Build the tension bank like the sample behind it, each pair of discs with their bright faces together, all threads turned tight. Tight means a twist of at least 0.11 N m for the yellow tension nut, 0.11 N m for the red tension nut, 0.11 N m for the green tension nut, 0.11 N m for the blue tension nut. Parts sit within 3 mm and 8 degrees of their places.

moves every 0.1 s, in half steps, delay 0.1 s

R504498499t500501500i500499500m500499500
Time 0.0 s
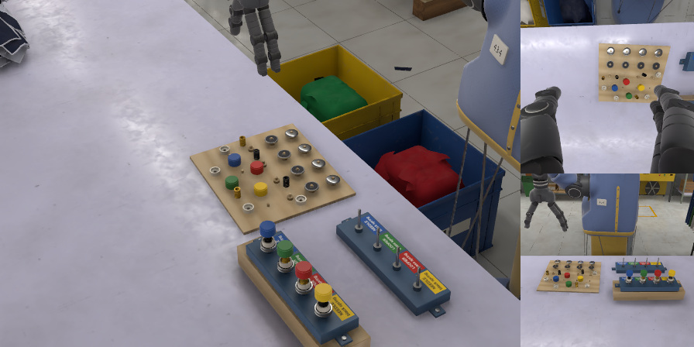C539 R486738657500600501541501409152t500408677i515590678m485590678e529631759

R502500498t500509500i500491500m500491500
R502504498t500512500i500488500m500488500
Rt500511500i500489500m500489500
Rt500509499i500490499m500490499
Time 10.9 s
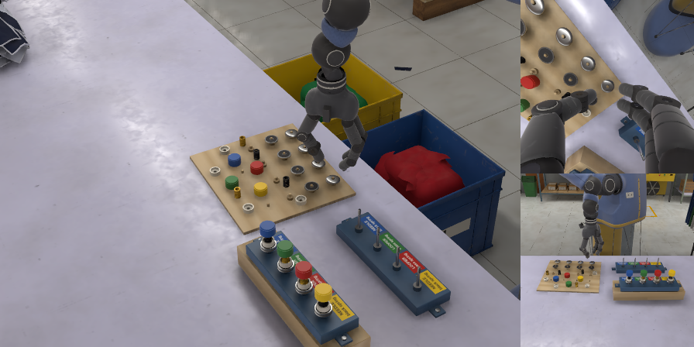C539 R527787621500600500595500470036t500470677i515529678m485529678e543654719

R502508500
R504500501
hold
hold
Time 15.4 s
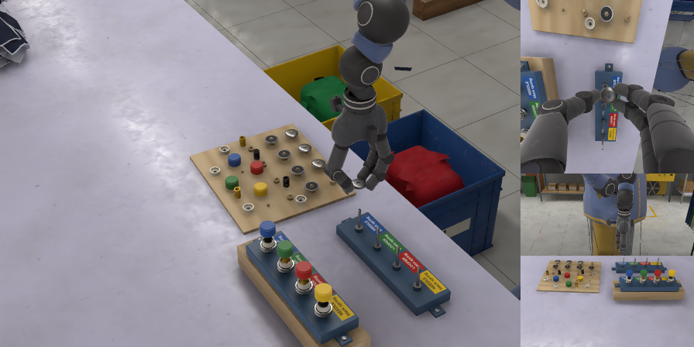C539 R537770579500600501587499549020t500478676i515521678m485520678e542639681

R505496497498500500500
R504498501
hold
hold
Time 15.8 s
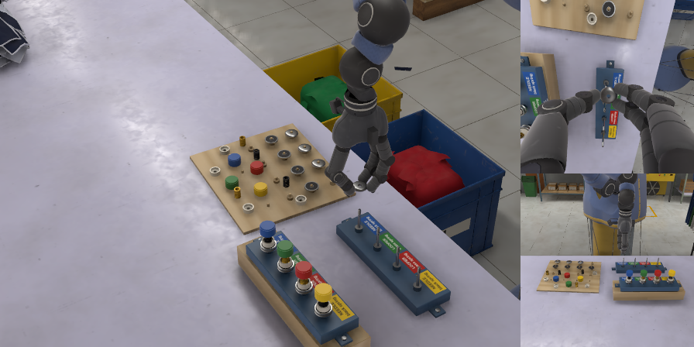C539 R538770578500600500587500549020t500478676i515521678m485520678e542639680

hold
R503514496
R504530493
R502540490
R502536490
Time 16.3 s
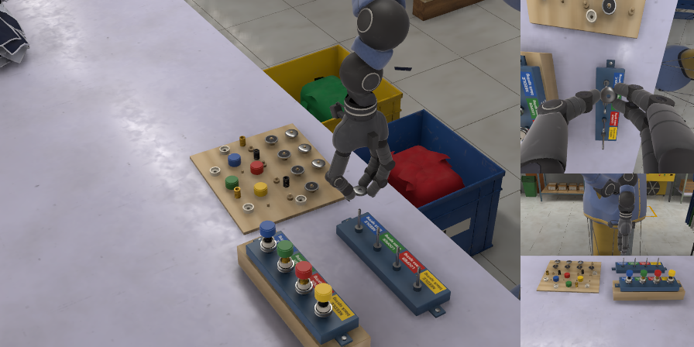C539 R538775577500600500587499549020t500478676i515521678m485520678e540642677

R505526495
R504516499
R504506501
hold
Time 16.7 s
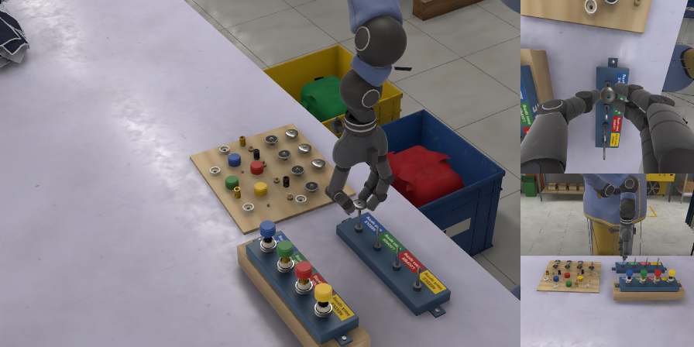C539 R538781576500600500587499549020t500478676i515521678m485520678e538644675

hold
hold
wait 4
R502502500
R502506500
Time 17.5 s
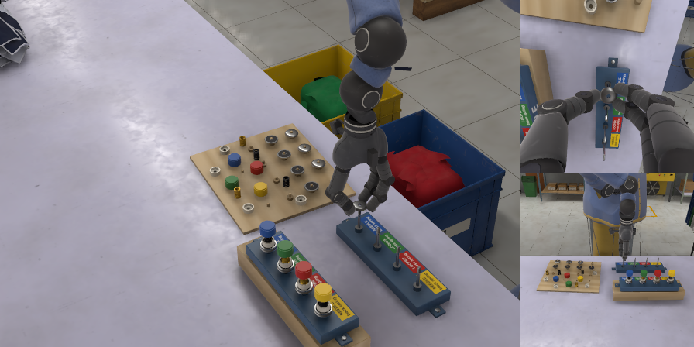C539 R538781576500600500587500549020t500478676i515521678m485520678e538644675

R504506503
R504504503
R504504501
R502506500
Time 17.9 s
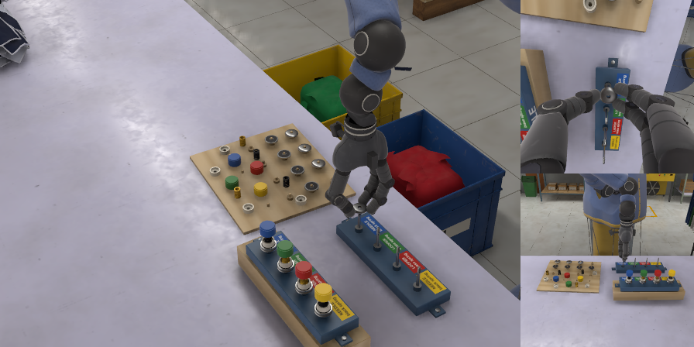C539 R538783576500600500587499549020t500478676i515521678m485520678e537645674

R502514500
R502524502
R504534503
R504536501
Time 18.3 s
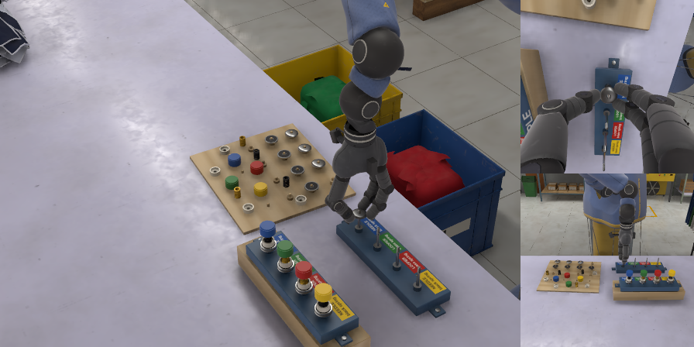C539 R538788576501600500587499549020t500478676i515521678m485520678e536647673

R502530500
R502522500t500507497i500494498m500495498
R504514503t500503499i500498499m500498499
R504506501t500499500i500501500m500501500
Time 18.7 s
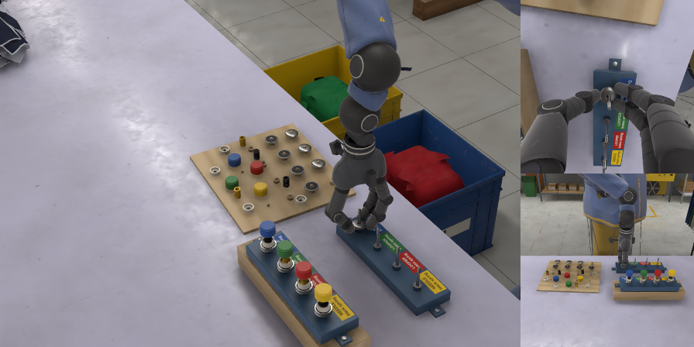C539 R538794576501600500587499549021t500477676i515521678m485520678e534650671

R502500500t500498500i500502500m500502500
Rt500497500i500503500m500503500
Rt500496500i500504500m500504500
Rt500494500i500506500m500506500
